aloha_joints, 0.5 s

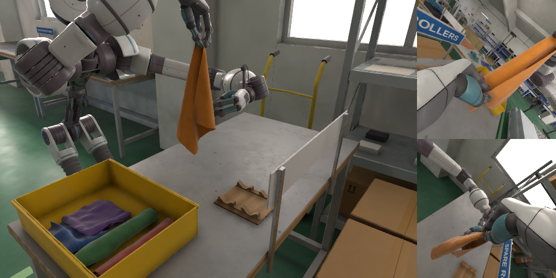R joints 128 22 -57 83 105 -89 -32, 719 60 1336, 20 2 -98, -12 99 0, 0, tips 17 51 153, 29 61 154, 7 64 154. L joints 95 47 -60 85 145 -63 8, 735 94 1104, -63 -74 -25, -76 65 0, 0, tips 21 -47 154, 30 -64 155, 6 -61 153. Torso joints 405. Base. Camera 1384 -729 1465, -56 71 -42, 78 62 1
[1.658, 0.825, -1.052, 1.490, 2.527, -1.106, 0.136, 0.00, 0.021, -0.047, 0.154, 0.030, -0.064, 0.155, 0.006, -0.061, 0.153, 2.238, 0.381, -0.999, 1.445, 1.831, -1.558, -0.566, 0.00, 0.017, 0.051, 0.153, 0.029, 0.061, 0.154, 0.007, 0.064, 0.154, 0.405, 0.000, 0.000, 0.000]

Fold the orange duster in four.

[1.696, 0.917, -1.061, 1.583, 2.431, -1.059, 0.183, 0.00, 0.025, -0.078, 0.141, 0.028, -0.041, 0.146, 0.007, -0.054, 0.150, 2.252, 0.419, -1.020, 1.515, 1.775, -1.531, -0.369, 0.00, 0.025, 0.082, 0.140, 0.028, 0.041, 0.145, 0.007, 0.055, 0.150, 0.406, 0.000, 0.000, 0.000]
